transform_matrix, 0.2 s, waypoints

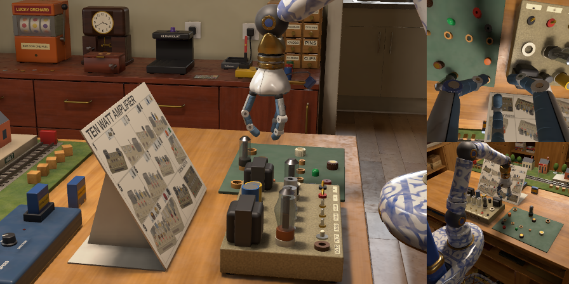R 485 -41 165, 0 0 -100, 38 92 0, 39, tips 0 -28 146, 24 14 147, -24 14 146. Base. Camera 341 1435 594, 17 -94 -30, -98 -18 0
matrix: -0.923 0.385 0.001 0.485 0.385 0.923 0.005 -0.041 0.001 0.005 -1.000 0.165; gripper: 0.039; thumb: 0.000 -0.028 0.146; index: 0.024 0.014 0.147; middle: -0.024 0.014 0.146
base: 0.000 0.000 0.000

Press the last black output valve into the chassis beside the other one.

matrix: -0.925 0.381 0.008 0.506 0.381 0.925 0.001 -0.086 -0.007 0.004 -1.000 0.159; gripper: 0.040; thumb: 0.000 -0.027 0.146; middle: -0.024 0.014 0.147
